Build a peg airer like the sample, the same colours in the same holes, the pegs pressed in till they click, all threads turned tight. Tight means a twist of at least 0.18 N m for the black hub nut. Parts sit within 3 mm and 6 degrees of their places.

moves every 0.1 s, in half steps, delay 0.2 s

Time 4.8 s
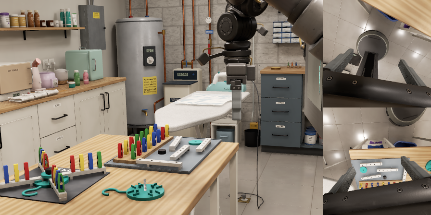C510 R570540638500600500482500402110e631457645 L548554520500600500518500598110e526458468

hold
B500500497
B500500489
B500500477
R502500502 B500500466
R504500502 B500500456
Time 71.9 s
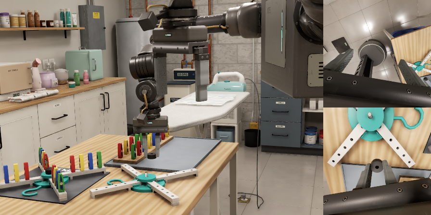C510 R490602590500600500400500492027e506499639 L511532456500600500441500581110e538447403

R488506413500444500500
R491510433500458500500
R495508464500476500500
R499502490
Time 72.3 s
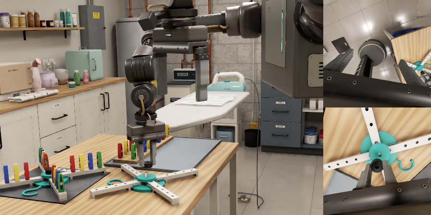C510 R488603573500600500411500454027e500499624 L511532456500600500441500581110e539447403

R500498502498500502500
hold
hold
hold
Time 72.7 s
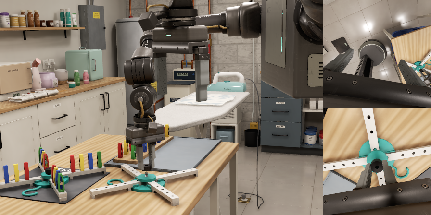C510 R488604570499600500414499448027e499500620 L511532456500600500441500581110e539447403

R500502500
R498504502
R498508502
R500510502
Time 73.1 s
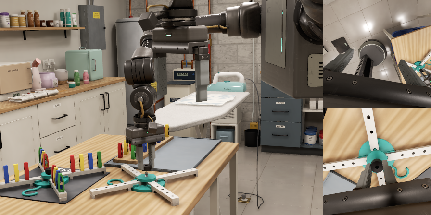C510 R487604570500600500414499448027e499500620 L511532456500600500441500581110e539447403

R500512500
R500512500
R500500500
hold
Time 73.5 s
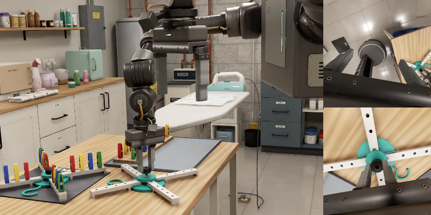C510 R487606570500600500414499448027e499501619 L511532456500600500441500581110e539447403

R500500500
hold
hold
hold
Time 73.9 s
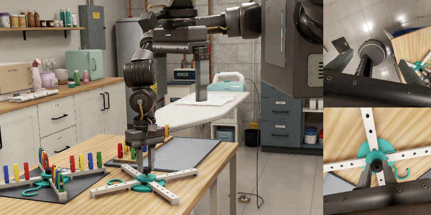C510 R487606570500600499414499448027e499501620 L511532456500600500441500581110e539447403

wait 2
R502498500
R502500498
hold
R500506500
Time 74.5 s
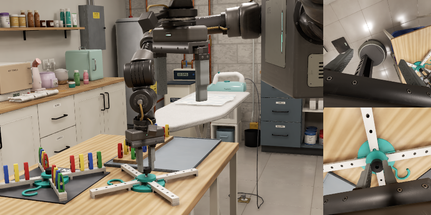C510 R487606570500600500414499448027e499501620 L511532456500600500441500581110e539447403

R500510500
R500512500
R500510500
R500508502
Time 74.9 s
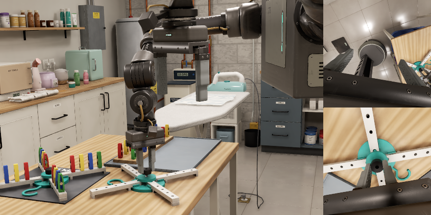C510 R487607570500600499414499448027e499502619 L511532456500600500441500581110e539447403

R500500500
hold
hold
hold
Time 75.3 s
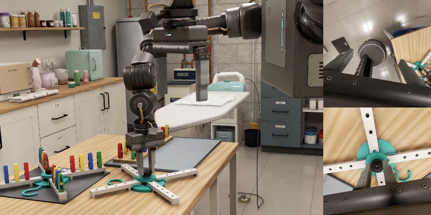C510 R487608570500600500414500448027e499503619 L511532456500600500441500581110e539447403

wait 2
R500504502
R500508502500506500500
R500510502500544500500
R500510502500584500500
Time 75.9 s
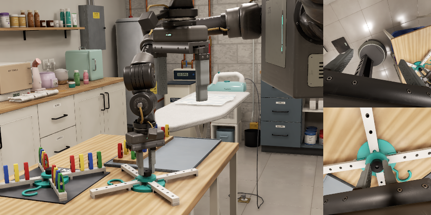C510 R487608570500600500414500450027e499503619 L511532456500600500441500581110e539447403

R500510502500602500500
R500510502500608500500
R500510502500606500500
R500510502500608500500
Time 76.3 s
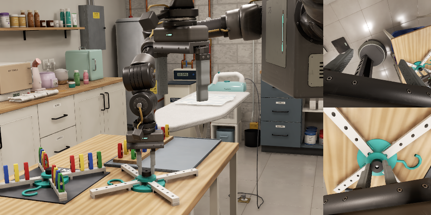C510 R487608570500600500401500515027e500508621 L511532456500600500441500581110e539447403

R500510502500610500500
R500510502500608500500
R500510502500608500500e506522504
R500510502500608500500e504516502
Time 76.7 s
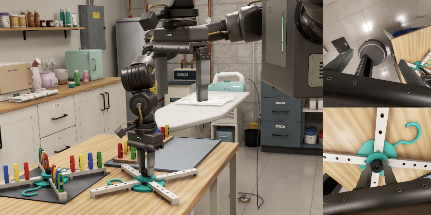C510 R488608570500600500433500575027e501512622 L511532456500600500441500581110e539447403

R500510502500608500500e500504498
R500510502500608500500e502508500
R500510502500610500500e500502498
R500510502500608500500e502506502
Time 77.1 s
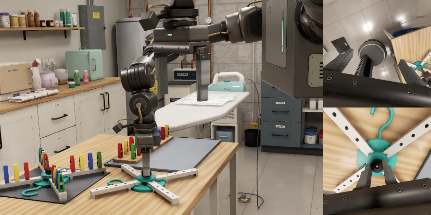C510 R488608570500600500516500599027e502514623 L511532456500600500441500581110e539447403

R500510502500608500500e502510500
R500510502500608500500e500504498
R500510502500608500500e502508500
R500510502500606500500e502508500
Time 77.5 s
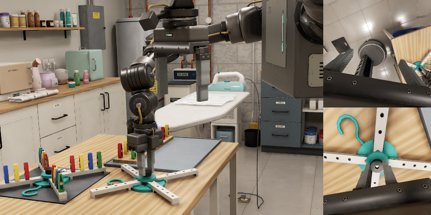C510 R488608570500600500581500558027e502514623 L511532456500600500441500581110e539447403

R500510502500608500500e502506502
R500510502500610500500e502506502
R500510502500608500500e500502500
R500510502500608500500e502508500
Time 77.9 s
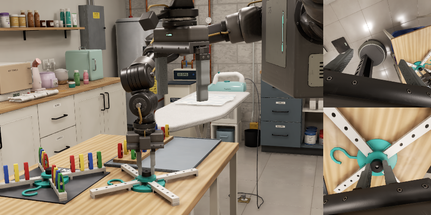C510 R487608570500600500599500485027e502514623 L511532456500600500441500581110e539447403

R500510502500606500500e502506500
R500510502500608500500e502504502
R500510502500610500500e504512504
R500510502500602500500e506522504
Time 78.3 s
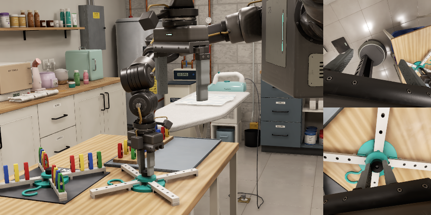C510 R487608570500600500567500426027e502514623 L511532456500600500441500581110e538447403

R500510502500564500500
hold
hold
R502510502500502502500
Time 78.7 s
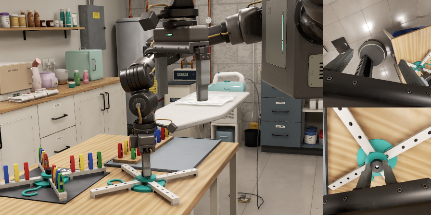C510 R487608570500600500515500401027e503516624 L511532456500600500441500581110e539447403

hold
R502510502500500500500
hold
hold
R500508502
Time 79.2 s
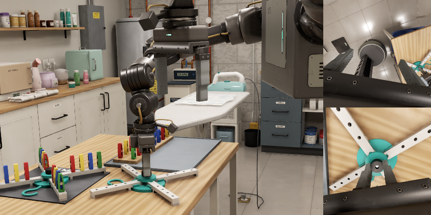C510 R487608570499600500514500401027e503517624 L511532456500600500441500581110e539447403

R500506502500500498511
hold
hold
hold
R502498498500492500500
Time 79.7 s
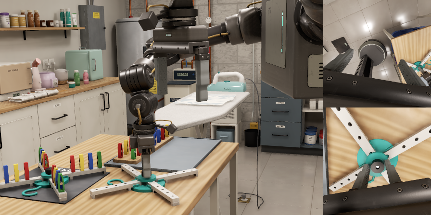C510 R487609570500600500514500401038e503517624 L511532456500600500441500581110e539447403

R502498498500456500500
R502500500500416502500
R500500500500398500500e494478496
R500500502500396500500
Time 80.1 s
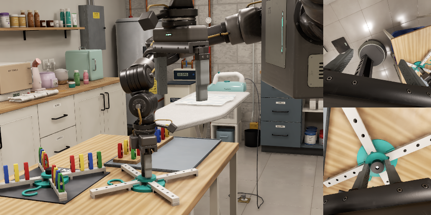C510 R487609570500600500536500407038e503516624 L511532456500600500441500581110e539447403

R498498500500394500500
R502500500500394500500e493474491
R500498500500392500500
R500500500500392500500
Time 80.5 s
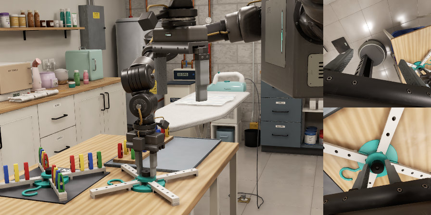C510 R488609570500600500594500467038e501511622 L511532456500600500441500581110e539447403

R500500500500396500500
R500500500500396500500e493474485
R500498500500394500500
R500498500500392500500
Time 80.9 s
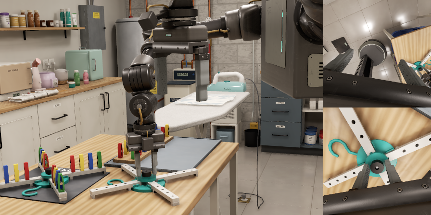C510 R487609570500600500594500534038e500507620 L511532456500600500441500581110e539447403

R500498500500394502500
R500500500500394500500
R500500500500392500500e498494494
R500500500500392500500
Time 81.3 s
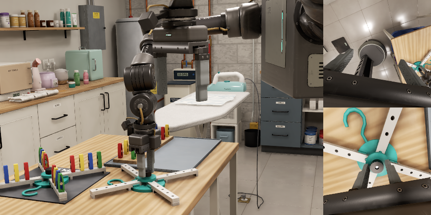C510 R487609570500600500533500594038e499501617 L511532456500600500441500581110e539447403

R500500502500394500500e502502506
R500500500500396500500
R502500500500394500500e500502500
R500498500500394500500
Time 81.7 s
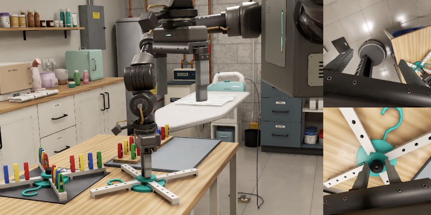C510 R487609570500600500465500594038e499501617 L511532456500600500441500581110e538447403

R500500500500394500500e502504506
R500498500500392500500
R500498500500392500500e500500500
R500498500500392500500e500500500
